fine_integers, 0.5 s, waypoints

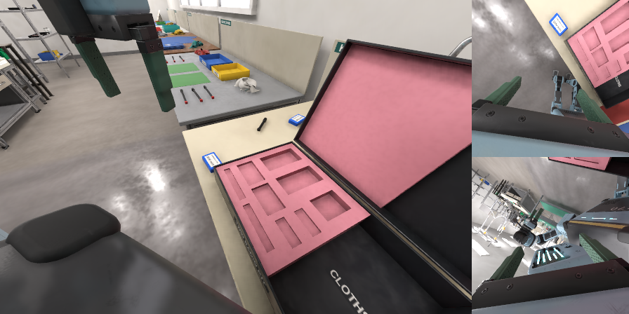R 413 -131 457, -29 88 -38, -56 -48 -68, 110. L 366 276 321, 0 0 -100, 0 -100 0, 110. Base. Head 25 44. Camera 211 34 422, 65 30 -70, 42 -91 0
41302,-13072,45659,-19803,4306,6924,11000,36559,27589,32072,31405,2,8,11000,0,0,0,4337,7765

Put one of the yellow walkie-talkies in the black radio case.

46333,-24337,51965,-10209,8105,10599,11000,36567,27583,32066,31415,2,1,11000,1,0,0,4341,7766
